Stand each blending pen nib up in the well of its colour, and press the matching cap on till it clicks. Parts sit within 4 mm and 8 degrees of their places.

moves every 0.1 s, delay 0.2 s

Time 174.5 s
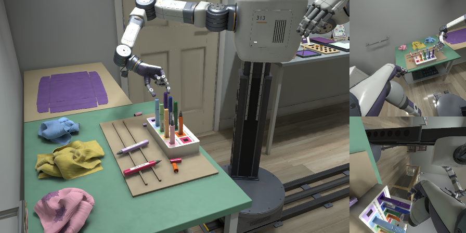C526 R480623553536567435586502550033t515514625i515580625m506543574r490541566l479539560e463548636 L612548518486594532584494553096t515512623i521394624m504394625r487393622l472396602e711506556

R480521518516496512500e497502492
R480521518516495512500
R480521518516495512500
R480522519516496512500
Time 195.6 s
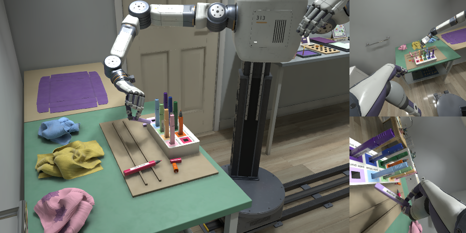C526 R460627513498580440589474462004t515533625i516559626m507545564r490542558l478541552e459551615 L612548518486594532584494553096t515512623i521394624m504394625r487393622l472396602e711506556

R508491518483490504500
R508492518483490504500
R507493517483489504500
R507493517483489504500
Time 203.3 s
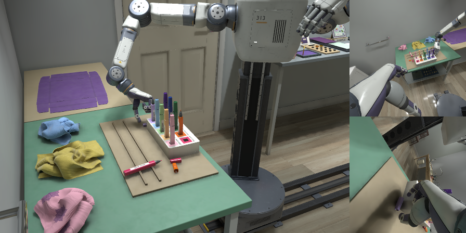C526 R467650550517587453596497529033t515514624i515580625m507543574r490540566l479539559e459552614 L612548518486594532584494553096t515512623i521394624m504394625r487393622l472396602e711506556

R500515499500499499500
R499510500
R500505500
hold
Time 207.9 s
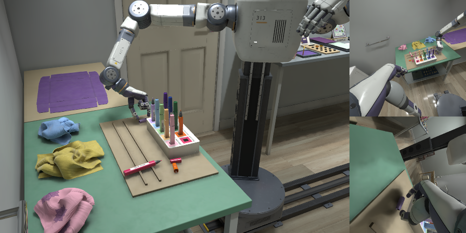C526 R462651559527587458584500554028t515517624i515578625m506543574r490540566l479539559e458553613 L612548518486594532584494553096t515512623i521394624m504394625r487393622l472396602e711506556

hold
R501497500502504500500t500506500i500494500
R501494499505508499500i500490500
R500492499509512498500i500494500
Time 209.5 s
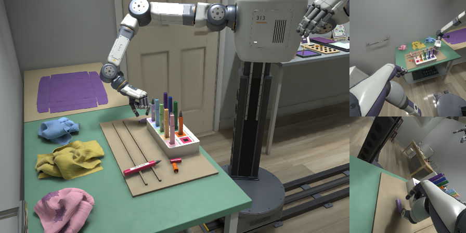C526 R461648559516598487597482486015t515525624i516568625m506544574r490541566l478539560e459550615 L612548518486594532584494553096t515512623i521394624m504394625r487393622l472396602e711506556

R499500498511517498500
R500501499511517498500
R500501499511516498500
R499501498511517498500
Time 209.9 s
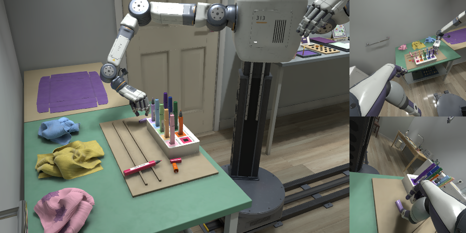C526 R461649558518598498590483461016t515525624i516568625m506544574r490541566l478539560e459550615 L612548518486594532584494553096t515512623i521394624m504394625r487393622l472396602e711506556

R499501498511517498500
R499501499511517498500
R499501499511516497500
R499501498511516497500
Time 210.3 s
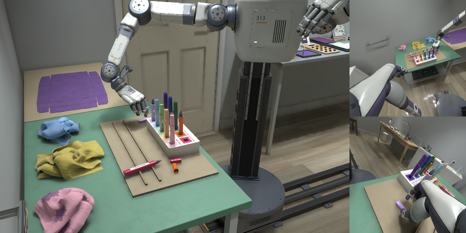C526 R461649558522597509577488438016t515525624i516568625m506544574r490541566l478539560e459549615 L612548518486594532584494553096t515512623i521394624m504394625r487393622l472396602e711506556

R499502498511515498500
R499503499509513499500
R499504500506510499500
R500503500503505499500
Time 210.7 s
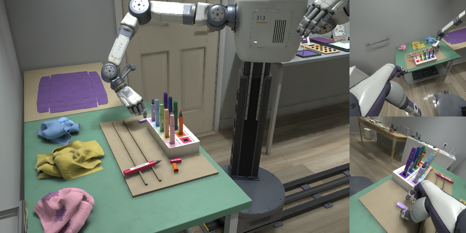C526 R461649558529594519561497421016t515525624i516568625m506544574r490541566l478539560e459549615 L612548518486594532584494553096t515512623i521394624m504394625r487393622l472396602e711506556

hold
R500500500500500500500
R500500500
hold
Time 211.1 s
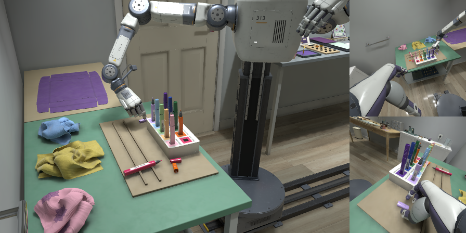C526 R461650558531593521556500417016t515525624i516568625m506544574r490541566l478539560e459549614 L612548518486594532584494553096t515512623i521394624m504394625r487393622l472396602e711506556

R500504500t500505500i499496500
R500512500
R499516500i500496500
R499514500t500504500i500495500
R500508500i500495500
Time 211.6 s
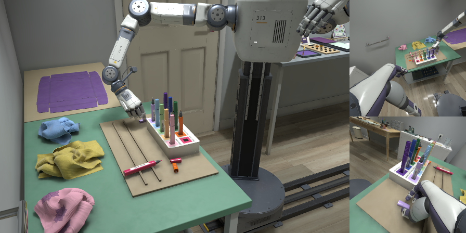C526 R461654558531593521556500417009t515530624i515565625m506544574r490541566l478539560e458552613 L612548518486594532584494553096t515512623i521394624m504394625r487393622l472396602e711506556

R500503500t500503500i500495500
Rt500504500i501495500
Rt500504500
Rt500501499i500498499
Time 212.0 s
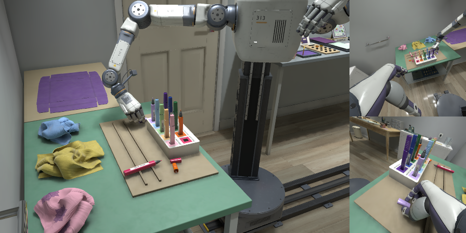C526 R460656558531593521556500417005t515532625i516560626m506544574r490541566l478539560e458553613 L612548518486594532584494553096t515512623i521394624m504394625r487393622l472396602e711506556

Rt500506498i501494498m500500498r500500498l501500498
R501497500m500500497r500500497
R501489499498498501500l501500497
R502482498494496502500i500496499m500500497r500500497
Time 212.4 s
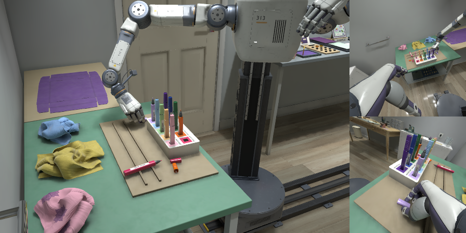C526 R461656558531593521556500417004t515533624i516558625m506544572r490541564l479539558e458553613 L612549518486594532584494553096t515512623i521394624m504394625r487393622l472396602e711506556

R504480497489493503500t501504499m500500497r500500497l500500498e502485512
R505481497486492504500l500501498
R505482496484490504500r500501498
R505484497485490504500
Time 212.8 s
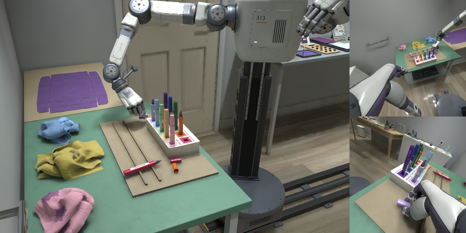C526 R462648556525596510563492423004t515533624i516559626m506544569r490540561l479539556e459547617 L612548518486594532584494553096t515512623i521394624m504394625r487393622l472396602e711506556

R506484496485490504500
R506484496484490504500
R505484497484490504500
R505484497484490505500
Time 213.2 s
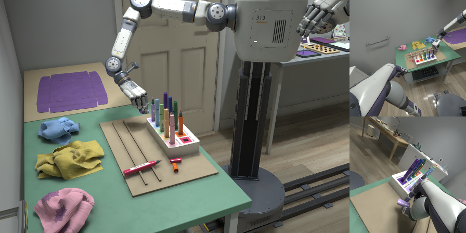C526 R464642554519598492574480436004t515533624i516558626m506544569r490541560l479540555e460542621 L612549518486594532584494553096t515512623i521394624m504394625r487393622l472396602e711506556

R505484496484489505500
R505484496484489504500
R505484496484490504500
R505485496485490504500
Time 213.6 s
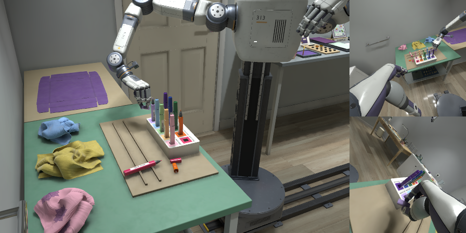C526 R466635552515595472584473454004t515533624i516558626m506544569r490541560l479540555e462539625 L612548518486594532584494553096t515512623i521394624m504394625r487393622l472396602e711506556

R505485496485490504500
R504485496484490504500
R504485496484490504500
R504485496484489505500
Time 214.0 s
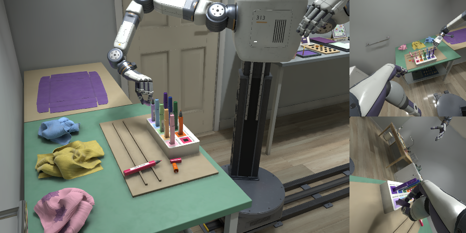C526 R468628549515587454591470472004t515533624i516558626m506544569r490541560l479540555e463538628 L612548518486594532584494553096t515512623i521394624m504394625r487393622l472396602e711506556

R505485496484489505500
R505485496484490504500
R504486496484490504500
R504486495484490505500
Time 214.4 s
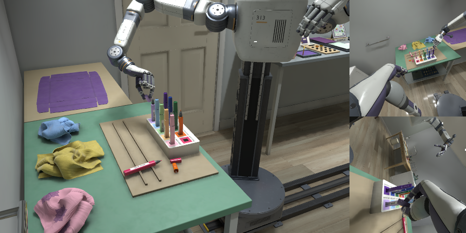C526 R470621547517576437596472493004t515533624i516558626m506544569r490541560l479540555e463538631 L612548518486594532584494553096t515512623i521394624m504394625r487393622l472396602e711506556

R503486495485490505500
R504486495485490504500
R504487495484489504500
R504489495484489504500
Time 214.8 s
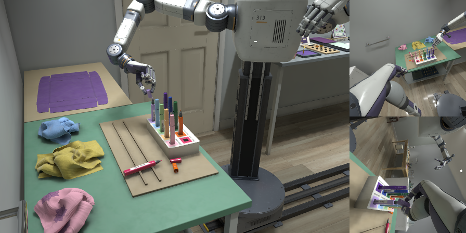C526 R471615545523562425597480513004t515533624i516558626m506544569r490541560l479540555e464539633 L612548518486594532584494553096t515512623i521394624m504394625r487393622l472396602e711506556

R503493495485490505500
R504497495485490505500
R504501495485490504500
R503506495487492503500
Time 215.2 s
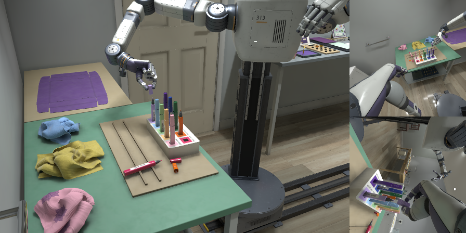C526 R473611542531546417595491531004t515533624i516558626m506544569r490541560l479540555e463542632 L612548518486594532584494553096t515512623i521394624m504394625r487393622l472396602e711506556

R502510496491494503500
R501510498495496502500
hold
hold
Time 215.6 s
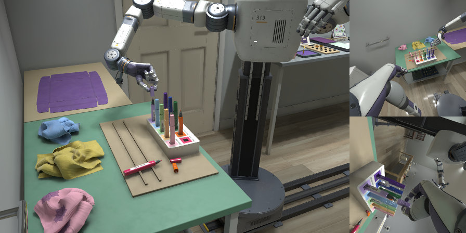C526 R474613541537535414592500540004t515533624i516558626m506544569r490541560l479540555e462545629 L612548518486594532584494553096t515512623i521394624m504394625r487393622l472396602e711506556

hold
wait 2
R499500500
hold
hold
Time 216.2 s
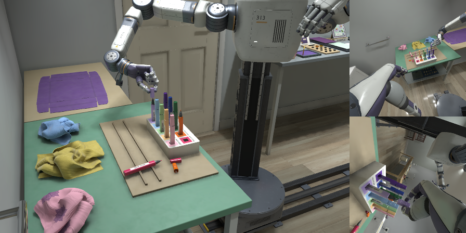C526 R474614541538535414591500541004t515533624i516558626m506544569r490541560l479540555e461546628 L612548518486594532584494553096t515512623i521394624m504394625r487393622l472396602e711506556

hold
R500500501499499500500
R500500501499497499500
R500504501
R500508500
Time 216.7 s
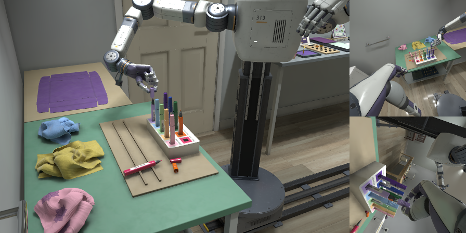C526 R474614541540534415591500542004t515533624i516558626m506544569r490541560l479540555e461546628 L612548518486594532584494553096t515512623i521394624m504394625r487393622l472396602e711506556

R501513500
R500516500
R500515500
R500511500
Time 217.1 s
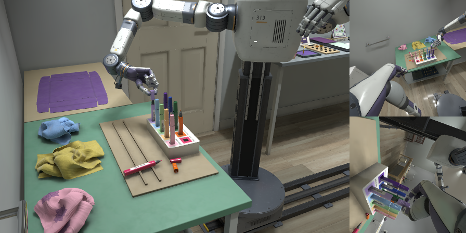C526 R475619541541534415590499543004t515533624i516558626m506544569r490541560l479540555e460548625 L612548518486594532584494553096t515512623i521394624m504394625r487393622l472396602e711506556

hold
R500502500
hold
hold
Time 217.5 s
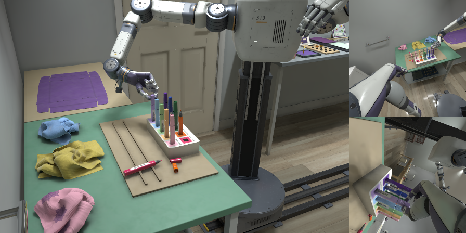C526 R474622541541534415590499543004t515533624i516558626m506544569r490541560l479540555e460549623 L612548518486594532584494553096t515512623i521394624m504394625r487393622l472396602e711506556

Rt500502499i500498499
Rt501500500i500499500
Rt500498500i500502500
Rt500496500i499504500
R500501500t500492500i499510500m500500501r500500501l500500501
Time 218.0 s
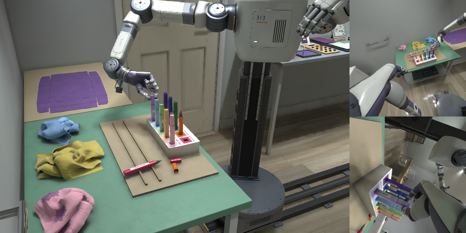C526 R475622541541534415590500543005t515532624i516559626m506544569r490541560l479540555e460549623 L612548518486594532584494553096t515512623i521394624m504394625r487393622l472396602e711506556

Rt500494500m500499503r500500502l500499502
Rt500497500i500506500m500499504r499500503l500499503
hold
R500499500m500500502r500500502l500500502
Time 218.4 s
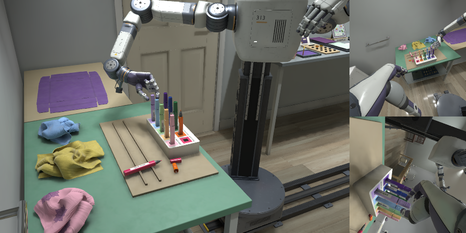C526 R475622541541534415590500543016t515525624i515568626m506543572r490541562l479539557e460549623 L612548518486594532584494553096t515512623i521394624m504394625r487393622l472396602e711506556

Rm500500502r500500502l500500502
R501494498
R502487494502501501500e502499509
R506482483505502502500r500499501
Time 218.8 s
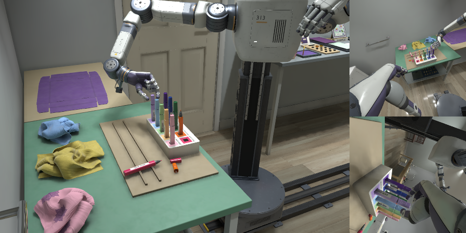C526 R475621541541534415590500543016t515525624i515569626m506543574r490541565l478539559e460549624 L612548518486594532584494553096t515512623i521394624m504394625r487393622l472396602e711506556

R511482469508503503500
R515486457511504503500
R517490449513505504500
R518493447513505504500
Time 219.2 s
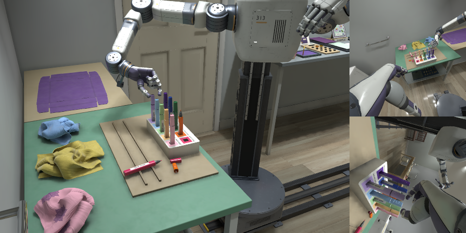C526 R478615530536544418592499539016t515525624i515569626m506543574r490540566l478539560e460549623 L612548518486594531584494553096t515512623i521394624m504394625r487393622l472396602e711506556

R518495446514506505500
R518497446514506505500
R518498446514506505500
R518502448514506504500
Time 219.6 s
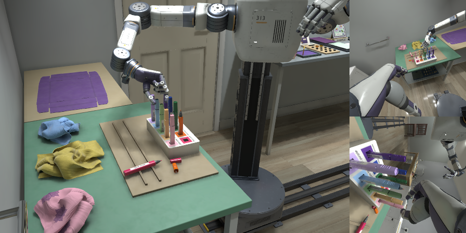C526 R485613508526562426595498532016t515525624i515569626m506543574r490540566l478539560e458557609 L612548518487594531584494553096t515512623i521394624m504394625r487393622l472396602e711506556

R518508449513506504500
R516518453512505504500e511516446
R514528458511504504500e514512448
R513536462510504504500
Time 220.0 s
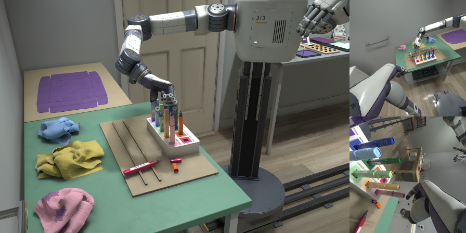C526 R492617487517576437597498525016t515525624i515569626m506543574r490540566l478539560e461565588 L612548518486594531584494553096t515512623i521394624m504394625r487393622l472396602e711506556

R511541467508504503500
R509545474506503502500
R506549484504502502500
R503547492
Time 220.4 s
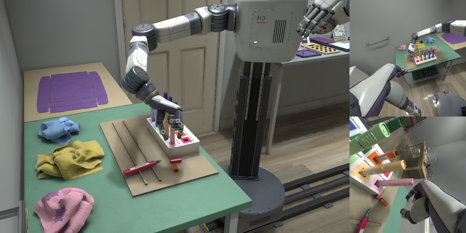C526 R497634473511584447598499520016t515525624i515569626m506543574r490540566l478539560e469572569 L612549518486594532584494553096t515512623i521394624m504394625r487393622l472396602e711506556

R501539497
R500525500500500500500
R500512501
hold
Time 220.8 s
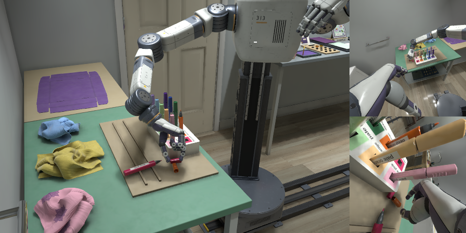C526 R498650471510585448598500519016t515525624i515569626m506543574r490540566l478539560e474579564 L612548518486594532584494553096t515512623i521394624m504394625r487393622l472396602e711506556

hold
hold
R499507500t500505500i500495500
R499513499
R500515499i500494500
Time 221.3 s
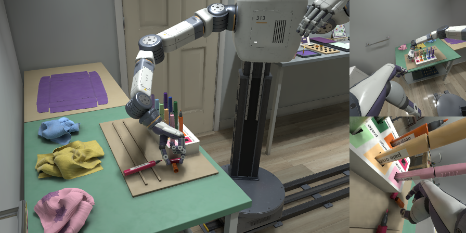C526 R498651472510585448598500519016t515525624i515569626m506543574r490540566l478539560e474580563 L612548518486594532584494553096t515512623i521394624m504394625r487393622l472396602e711506556

R500510500t500504500i500494500
Ri500494500
R500501500t500504500i501494500
Rt499504500
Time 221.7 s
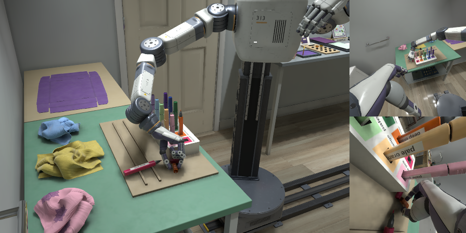C526 R497656471510585448598500519006t515531624i516561626m506543574r490540566l478539560e476582562 L612549518486594532584494553096t515512623i521394624m504394625r487393622l472396602e711506556

Rt500502500i501496499
R500500500t501505498i501493497m500500497r500500498l501500498
R500499499t501505498r500500497
R500492497501502502500t501508498i501493498m500500497l501500497
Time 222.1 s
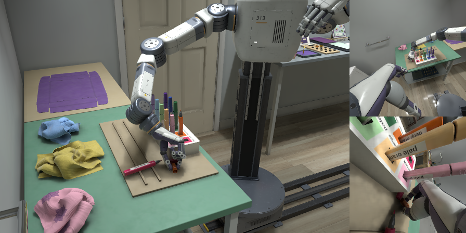C526 R497656471510585448598500519004t515532625i516558626m506543574r490540566l478539560e476582562 L612548518486594532584494553096t515512623i521394624m504394625r487393622l472396602e711506556

R500485492502503504500m500500497r500500497
R500483483502505508500m500500497r500500497l500500498
R500485475503507512500
R500487470504509516500m500500497r500501498l500501498
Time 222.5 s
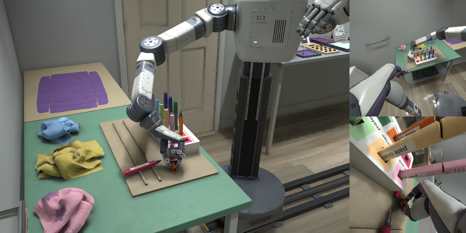C526 R497652469505586449599504516003t515532624i516558626m506543570r490540562l479539556e476579560 L612548518486594532584494553096t515512623i521394624m504394625r487393622l472396602e711506556

R499489469504509517500
R499490469503508518500
R499490470502508518500
R500490471502507519500
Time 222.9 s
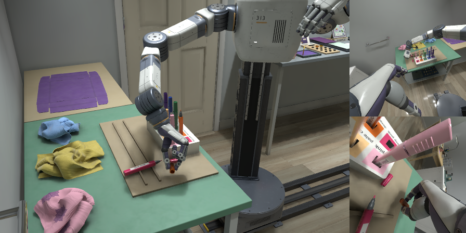C526 R496647457481587455597524506003t515532624i516558626m506544567r490541560l479540554e482572550 L612549518486594532584494553096t515512623i521394624m504394625r487393622l472396602e711506556

R500491472502506519500
R500491473501505519500
R500491476500504519500
R500491478500502520500
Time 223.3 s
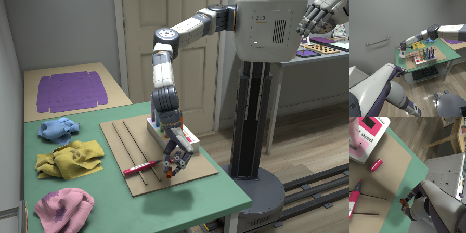C526 R495643446454580460587549498003t515532624i516558626m506544567r490541560l479540554e495568538 L612548518487594532584494553096t515512623i521394624m504394625r487393622l472396602e711506556

R500492481500500520500
R500491483500499520500
R500492486501497520500
R501492490501495519500
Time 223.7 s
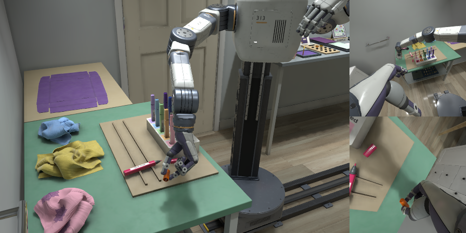C526 R494639437433564461570571496003t515532624i516558626m506544567r490541560l479540554e509566530 L612548518486594532584494553096t515512623i521394624m504394625r487393622l472396602e711506556

R501492495502494518500
R500491500503492518500
R501492503504490517500
R501492508505489515500
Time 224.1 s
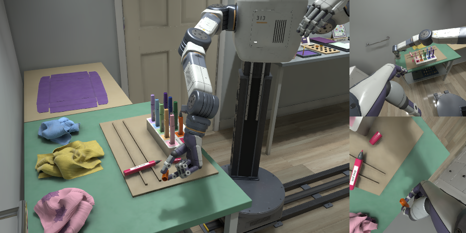C526 R493634433422545457549587502003t515532624i516558626m506544567r490541560l479540554e516565527 L612549518486594532584494553096t515512623i521394624m504394625r487393622l472396602e711506556

R501492513507489514500
R501491517509488513500
R502490520510488512500t502507498i500493498m500501499r500501499l500500499
R503490522511489511500e482484507
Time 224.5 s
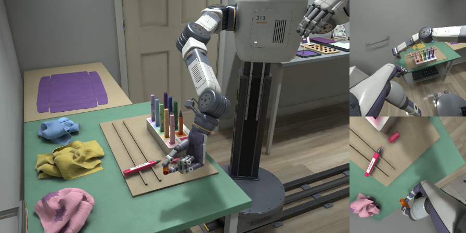C526 R494630436421531447527595516003t515532624i516558626m506544567r490541560l479540554e511559528 L612549518486594532584494553096t515512623i521394624m504394625r487393622l472396602e711506556

R503490525512489510500e481488509
R503490527514489509500e481491509
R503489528514490509500e483488510
R503489530515491508500
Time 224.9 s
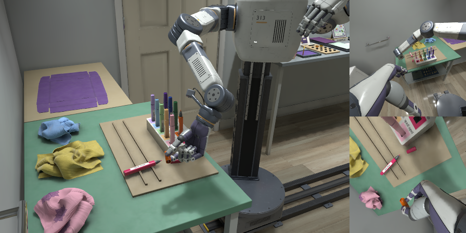C526 R495626446426529439508594534004t517533624i516558626m506545566r490542559l478540553e504553531 L612548518486594532584494553096t515512623i521394624m504394625r487393622l472396602e711506556

R503489531516492508500
R503489532516493508500
R504489532516493508500e497481504
R504490533517494508500e500480503
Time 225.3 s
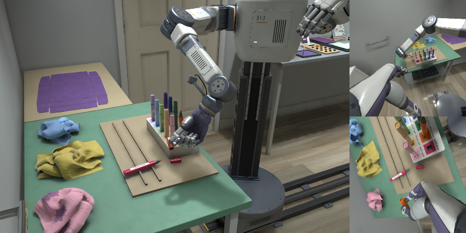C526 R497622458431534436492584553004t517533624i516558626m506545566r490542559l478540553e498547535 L612549518486594532584494553096t515512623i521394624m504394625r487393622l472396602e711506556

R505489533517495508500e500483503
R505489533518495508500
R505489534518496508500
R504490535518497508500
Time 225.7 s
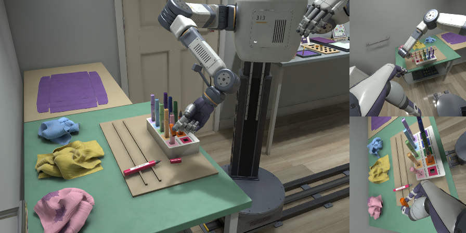C526 R499617472433541438477568570004t517533624i516558626m506545566r490542559l478540553e498540536 L612548518486594532584494553096t515512623i521394624m504394625r487393622l472396602e711506556

R505490535518497509500
R505490535518498509500
R506492535518499509500t499507498
R505495535517499509500
